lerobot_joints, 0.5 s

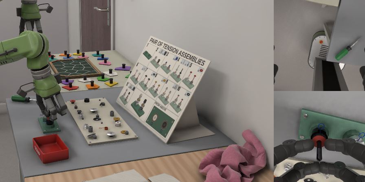R joints 2 -25 24 105 150 109 35, 406 -187 39, 24 8 -97, -31 95 0, 12, tips 18 -14 131, 18 14 131, -18 6 131, -18 -6 131. L joints 0 -51 88 79 110 159 -148, 369 198 201, 0 0 -100, 20 -98 0, 126, tips 18 74 147, 18 -74 147, -18 -74 147, -18 74 147. Torso joints 802. Base. Camera 261 -1535 587, 28 90 -32, 96 -29 2
{"right_j1.pos": 1.9, "right_j2.pos": -25.3, "right_j3.pos": 24.1, "right_j4.pos": 104.6, "right_j5.pos": 149.6, "right_j6.pos": 109.3, "right_j7.pos": 35.3, "right_grip.pos": 10, "right_thumb_x.pos": 18.4, "right_thumb_y.pos": -13.8, "right_thumb_z.pos": 131.1, "right_index_x.pos": 18.4, "right_index_y.pos": 14.3, "right_index_z.pos": 131.1, "right_middle_x.pos": -18.4, "right_middle_y.pos": 5.8, "right_middle_z.pos": 130.9, "right_ring_x.pos": -18.4, "right_ring_y.pos": -6.0, "right_ring_z.pos": 130.9, "left_j1.pos": 0.0, "left_j2.pos": -50.9, "left_j3.pos": 88.0, "left_j4.pos": 79.4, "left_j5.pos": 110.3, "left_j6.pos": 158.9, "left_j7.pos": -147.9, "left_grip.pos": 100, "left_thumb_x.pos": 18.4, "left_thumb_y.pos": 74.0, "left_thumb_z.pos": 146.6, "left_index_x.pos": 18.4, "left_index_y.pos": -74.1, "left_index_z.pos": 146.5, "left_middle_x.pos": -18.4, "left_middle_y.pos": -74.1, "left_middle_z.pos": 146.5, "left_ring_x.pos": -18.4, "left_ring_y.pos": 74.1, "left_ring_z.pos": 146.5, "t1.pos": 801.5, "forward.pos": 0.0, "left.pos": 0.0, "turn_left.pos": 0.0}

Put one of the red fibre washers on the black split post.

{"right_j1.pos": 1.9, "right_j2.pos": -25.3, "right_j3.pos": 23.8, "right_j4.pos": 104.5, "right_j5.pos": 150.0, "right_j6.pos": 108.7, "right_j7.pos": 35.6, "right_grip.pos": 11, "right_thumb_x.pos": 18.4, "right_thumb_y.pos": -15.4, "right_thumb_z.pos": 131.2, "right_index_x.pos": 18.4, "right_index_y.pos": 15.8, "right_index_z.pos": 131.0, "right_middle_x.pos": -18.4, "right_middle_y.pos": 7.5, "right_middle_z.pos": 130.8, "right_ring_x.pos": -18.4, "right_ring_y.pos": -7.8, "right_ring_z.pos": 130.8, "left_j1.pos": 0.0, "left_j2.pos": -50.8, "left_j3.pos": 88.0, "left_j4.pos": 79.3, "left_j5.pos": 110.3, "left_j6.pos": 158.9, "left_j7.pos": -147.9, "left_grip.pos": 100, "left_thumb_x.pos": 18.4, "left_thumb_y.pos": 74.0, "left_thumb_z.pos": 146.6, "left_index_x.pos": 18.4, "left_index_y.pos": -74.1, "left_index_z.pos": 146.5, "left_middle_x.pos": -18.4, "left_middle_y.pos": -74.1, "left_middle_z.pos": 146.5, "left_ring_x.pos": -18.4, "left_ring_y.pos": 74.1, "left_ring_z.pos": 146.5, "t1.pos": 801.5, "forward.pos": -0.1, "left.pos": -0.1, "turn_left.pos": 0.0}
